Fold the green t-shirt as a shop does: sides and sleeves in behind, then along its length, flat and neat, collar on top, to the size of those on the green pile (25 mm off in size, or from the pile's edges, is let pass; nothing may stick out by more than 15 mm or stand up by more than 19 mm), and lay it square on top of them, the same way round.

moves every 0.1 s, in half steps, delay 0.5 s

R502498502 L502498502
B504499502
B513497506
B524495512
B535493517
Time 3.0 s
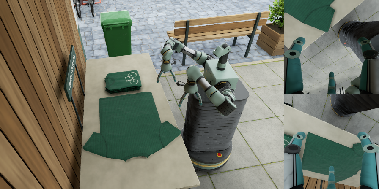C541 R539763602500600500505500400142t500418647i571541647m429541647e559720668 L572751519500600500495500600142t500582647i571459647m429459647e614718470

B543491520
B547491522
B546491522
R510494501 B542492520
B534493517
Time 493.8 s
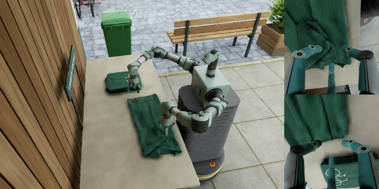C541 R472801611500600500414500550061t500461647i533520647m467519647e524732658 L533804498500600500587500550061t500539647i533481647m466481647e573725444

R517460488500534500500t500497500i504502500m497502500 L477450471498458500500t500504500i503498500m497498500
R517462488500532500500t500497500m497502500 L475452469498460500500i503498500m497498500
R517462488500532500500t500496500i503502500m497502500 L475454469500460500500t500504500i503498500m496498500
R517464488500530500500i503501500 L473456469500462500500
R517464488500528500500t500497500i503502500m497502500 L473458469500464500500t500503500i503498500m497499500
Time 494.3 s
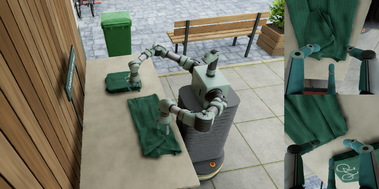C541 R475794609500600500429500570071t500456647i537522647m462522647e525727658 L529794494500600501568499573071t500544647i538478647m463478647e576722443

R517466488500526500500i502501500 L473460469500466500500m498499500
R515468490500524500500t500497500i502501500m497501500 L473462471500468502500t500503500i503499500m498499500
R515470490500524500500t500498500i502501500 L475466471500470502500t500502500i502499500
R513470489500522500500t500498500i502501500m498501500 L475468473498472500500t500502500i502499500m498499500
R513472491500520500500 L477470475498476500500
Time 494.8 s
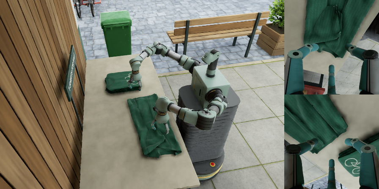C541 R478787606500600500445500584080t500452647i542524647m459524647e526722658 L523785488500600500546499589080t500549647i541476647m458476647e578719444

R513476493500518500500t500499500 L480474478500478500500
R511482495 L488482485
hold
L498494498
hold
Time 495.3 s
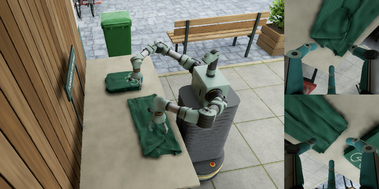C541 R480781604500600500460500592087t500449647i544526647m455526647e527719657 L518779482500600500526500597086t500552647i544474647m456475647e579716445

hold
R502498502
hold
hold
R502498502
R500498502
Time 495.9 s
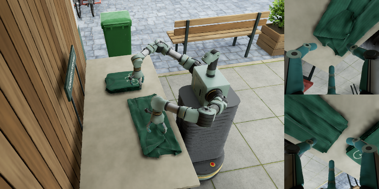C541 R482779603500600500466500594088t500448647i545526647m455526647e528717656 L515776479500600501518499598087t500552647i545474647m455474647e578715446

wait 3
L494506497498500502500t500499500i499501500m501501500
L487518494498502504500i499500500m501500500
L479528490498504504500t500495500i494504500m507504500
L473534489499506506500t500497500i497501500m503501500
L469538486499506506500t500494499i492504499m507504499
L467544486499506508500t500486498i484509497m516509497
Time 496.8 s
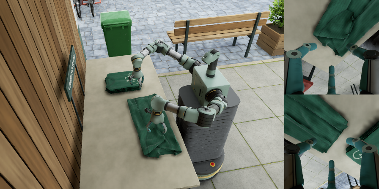C541 R481779603500600500466500594088t500448647i545526647m455526647e528718656 L515776479500600501518499598087t500552647i545474647m455474647e578715446

L468546484497506508500t500497500i497502500m503502500
L466550484497506508500t500492500i491505499m509505499
L466554484497508510500t500503501i506497501m494497501
L466556484497508510500t500501501i502499501m498499501
L470558484497510510500t500501501
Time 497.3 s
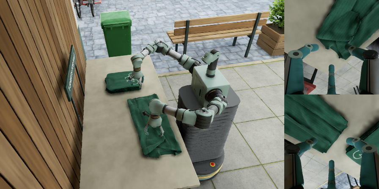C541 R481779603500600500466500594088t500448647i545526647m455526647e528718656 L510782477497600500521501598074t500546646i538477646m461478646e576718446

L470558484497510510500t500497500i498501500m502501500
L473558487497510510500t500494498i492505498m508505498
L477560489497508512500t500497500i497502500m503502500
L483560490497508512500t500495499i495503499m505503499
L487560492499508510500t500488498i487508496m513507496
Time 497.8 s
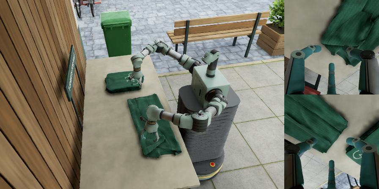C541 R481779603500600500466500594088t500448647i545526647m455526647e528718656 L503793474492600498526504597065t500541647i534480647m466480646e572724445

L491556495499508508500t500499500i498501500m502501500e488534499
L494556495499506506500t500493499i491505498m509505498e488530501
L496552498t500504502i507496503m493496503
L496550498t500503501
L498546498i507496502m493496502
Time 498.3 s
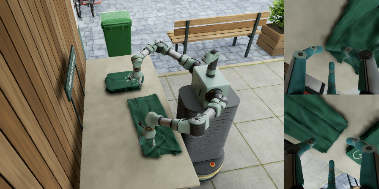C541 R481779603500600500466500594088t500448647i545526647m455526647e528718656 L497805471485599497531508595051t500535646i529483646m471483646e570732444

L498544498
L500538500
L500534500
L502530500
L502526500
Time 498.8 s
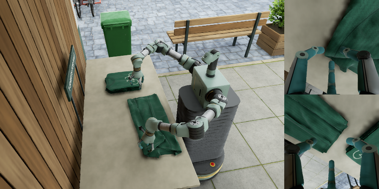C541 R481779603500600500466500594088t500448647i545526647m455526647e528718656 L496816470482598497534509594048t500533646i528484647m472484646e569737444

L498516500
L496508498
L492502497
L492500495
L489500495
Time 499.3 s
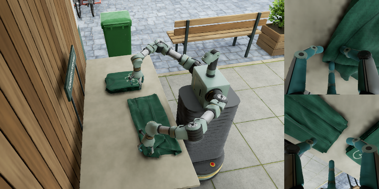C541 R481779603500600500466500594088t500448647i545526647m455526647e528718656 L495824470481598497534509594051t500534646i529483647m471483647e567742444

L489500493t500500501
L487500492
L489500493
L491500493
L492498495
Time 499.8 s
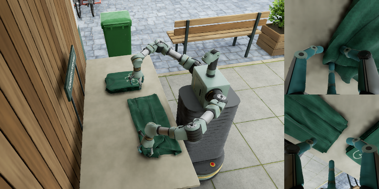C541 R481779603500600500466500594088t500448647i545526647m455526647e528718656 L494826469482598497534509594051t500534646i529483647m471483647e566743444

L494492495
L498486498
L500476498
L502468500t500499499
L502462500t500500499
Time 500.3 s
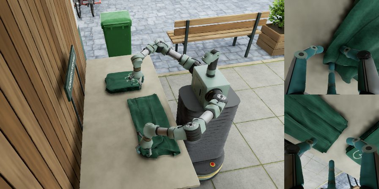C541 R481779603500600500466500594088t500448647i545526647m455526647e528718656 L492826468482598498534509594052t500534647i529483647m471483647e565744445

L502458502
L504454502500492498500t500501500
L504448502502484496500i501500500m499500500
L506442505503476494500
L509438507503472494500t500501500i501499500m499499500
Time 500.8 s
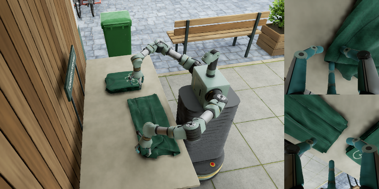C541 R481779603500600500466500594088t500448647i545526647m455526647e528718656 L491823467481598497534509594051t500534647i529483647m471483647e565743445

L513436512505468492500
L517434514505468492500t500501500i501499500m499499500
L520432518505466491500
L524428521505466491500t500501500
L530428523505466491500
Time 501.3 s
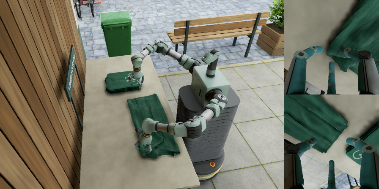C541 R481779603500600500466500594088t500448647i545526647m455526647e528718656 L491814467484599497526508596052t500534646i530483647m470483647e566738446

L532428524505466492500t500501500i501500500m499500500
L533428526505468492500
L535430526503468492500t500501500i501499500m499499500
L535432528503470492500
L535434528503472492500
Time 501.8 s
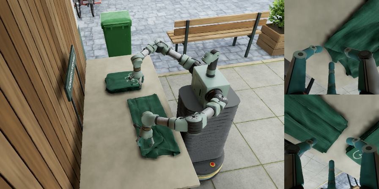C541 R481779603500600500466500594088t500448647i545526647m455526647e528718656 L494801470490599497504504600055t500536646i531482647m469482647e566731448

L535438526505474492500
L533442526505476494500t500501500i501500500m499500500
L532448524503480494500
L528454521502482496500
L521468514
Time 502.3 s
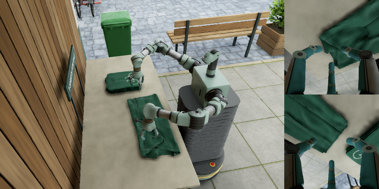C541 R481779603500600500466500594088t500448647i545526647m455526647e528718656 L501788475495600498483501598057t500537646i532481647m468481647e569723449

hold
L506492505500498498500
hold
hold
hold
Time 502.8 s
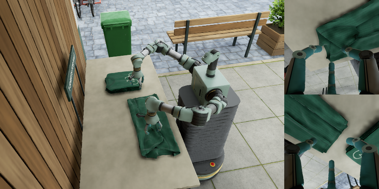C541 R481779603500600500466500594088t500448647i545526647m455526647e528718656 L507777480499600500468500595059t500538646i532481647m468481647e571717450

B500499501
B500492506
B499478515
B498463525
B498452533
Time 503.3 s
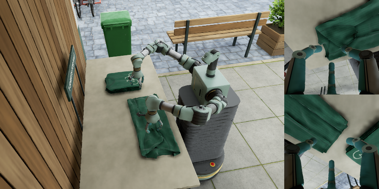C541 R481779603500600500466500594088t500448647i545526647m455526647e528718656 L507776480500600500467500594059t500538646i533481647m467481647e572716450

B498444538
L502496504 B498441540
B498444538
B498452534
B499463526
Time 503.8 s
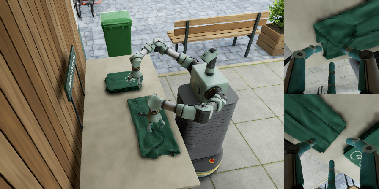C541 R478778605500600501461499592088t500448647i545526647m455526647e524718661 L511777484500600501462500592059t500538646i533481647m467481647e575716457

B499478516
hold
hold
hold
hold
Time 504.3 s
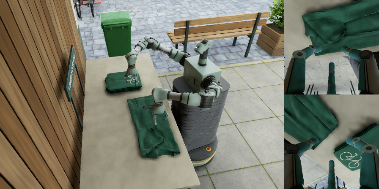C541 R469779615500600500449500586088t500448647i545526647m455526647e507718674 L519776500500600500449500586059t500538646i533481647m467481647e587716480

hold
hold
hold
hold
hold
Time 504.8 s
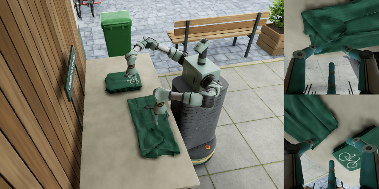C541 R469778614500600501447499585088t500448647i545526647m455526647e503717676 L520776499500600500448500585059t500538646i533481647m467481647e589716484

R502500500 L503498506500494500500
R502502500500502500500 L502498514500488500500
R500506502 L502498522500482500500
R500508500t500501500i499499500m501499500 L501498524500478500500
R500508500500502500500i500500499m501500500 L501498526500476500500
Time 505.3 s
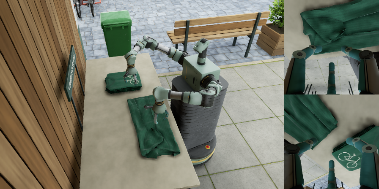C541 R469779615500600500447500585088t500448647i545526647m455526647e503718677 L520776501500600500448500585059t500538646i533481647m467481647e589716484

R500508498500504500500i499500500 L501498526500474500500
R500510500 L501498530500472500500
R500510500500504500500i499499500m501499500 L500500532500470500500
R500512500t500501500i500499500 L500500536500468500500
R500512500500504500500i499499500 L500500536500466500500
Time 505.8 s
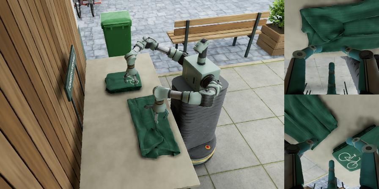C541 R468780615500600500448500585087t500448647i544526647m455526647e503718677 L520776504500600500440500580059t500538646i533481647m467481647e588716485

R500512498 L502500538500466500500
R500512498500504502500 L501502542500464500500
R500512498500504502500t500501500 L501502544500464500500
R500514498500504500500i499500500 L501504546500462500500
R498514500500506500500t500504500i494497500m506497500 L501504548500460500500
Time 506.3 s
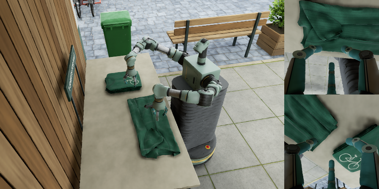C541 R468782615500600500450500586085t500449647i544525647m456525647e502719676 L520777509500600500425500567059t500538646i533481647m467481647e586716486

R498516498t500502500i499500500m502499500 L500504550500460502500t500501500
R498514498500506500500t500504499i495497499m505497499 L500506552500458502500
R498516498t500501500i501501500m499500500 L500506554500458500500
R498514498500506500500t500499500 L499506558502456500500
R498516498t500499500i502501500m499501500 L501508561502456500500
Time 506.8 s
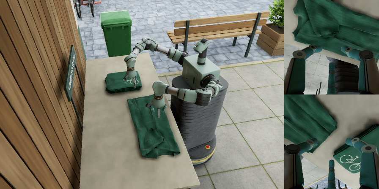C541 R467785614500600500452500588084t500450647i543525647m456525647e502721676 L519777518500600500411500546059t500538646i533481647m467481647e583716487

R498516498500506500500i501500500 L501508563502454500500
R498518498t500501500i499499500m502499500 L501508564500454500500i501499500m499499500
R498518498498506502500i500499500m501500500 L501508564500452500500
R498518498i499499500m501499500 L501510566500452500500
R500518498500506500500t500501500 L500510568500452500500
